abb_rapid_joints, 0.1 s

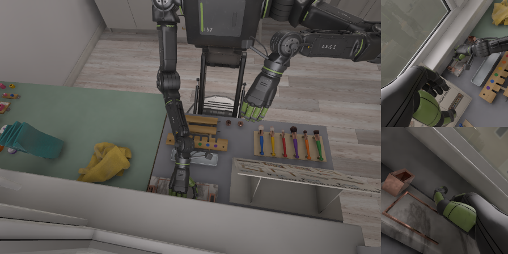R joints 38 -2 -35 47 -27 -29 55, 687 -55 3, 43 2 -90, 90 4 43, 0, tips 61 86 73, 21 98 125, 4 99 125, -12 99 121, -29 99 105. L joints 88 57 -77 133 67 -76 54, 412 145 291, 0 0 -100, -92 39 0, 38, tips 15 -20 125, 21 -73 125, 4 -73 126, -12 -74 122, -27 -76 109. Torso joints 432. Base. Camera 819 71 871, -46 -17 -87, -20 98 -8
T_ROB_R: MoveAbsJ [38.0,-1.5,-34.6,47.0,-27.3,-28.8,54.7], vmax, fine, tool0;
T_ROB_R: g_MoveTo 0.0;
T_ROB_R: Set_thumb [60.8,86.0,73.5];
T_ROB_R: Set_index [21.0,98.0,125.1];
T_ROB_R: Set_middle [4.0,98.9,125.3];
T_ROB_R: Set_ring [-12.5,99.2,121.4];
T_ROB_R: Set_little [-28.5,98.7,105.0];
T_ROB_L: MoveAbsJ [88.0,57.1,-76.8,132.7,67.1,-76.5,54.0], vmax, fine, tool0;
T_ROB_L: g_MoveTo 37.9;
T_ROB_L: Set_thumb [15.1,-20.3,124.5];
T_ROB_L: Set_index [21.0,-72.8,125.4];
T_ROB_L: Set_middle [4.1,-73.5,125.6];
T_ROB_L: Set_ring [-12.4,-73.8,121.7];
T_ROB_L: Set_little [-27.3,-76.0,109.1];
Set_torso [431.8];
Set_base [0.0,0.0,0.0];

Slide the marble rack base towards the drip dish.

T_ROB_R: MoveAbsJ [38.4,-1.4,-36.1,45.3,-28.7,-27.9,57.7], vmax, fine, tool0;
T_ROB_R: g_MoveTo 0.4;
T_ROB_R: Set_thumb [61.4,86.8,72.4];
T_ROB_R: Set_middle [4.0,99.1,125.3];
T_ROB_R: Set_ring [-12.5,99.0,121.4];
T_ROB_R: Set_little [-27.4,99.7,105.1];
T_ROB_L: MoveAbsJ [88.0,57.1,-76.8,132.7,67.2,-76.5,54.0], vmax, fine, tool0;
T_ROB_L: g_MoveTo 37.6;
T_ROB_L: Set_thumb [14.8,-20.0,125.0];
T_ROB_L: Set_index [20.9,-73.0,125.4];
T_ROB_L: Set_middle [4.1,-73.4,125.7];
T_ROB_L: Set_ring [-12.4,-74.2,121.7];
T_ROB_L: Set_little [-27.2,-75.8,109.1];
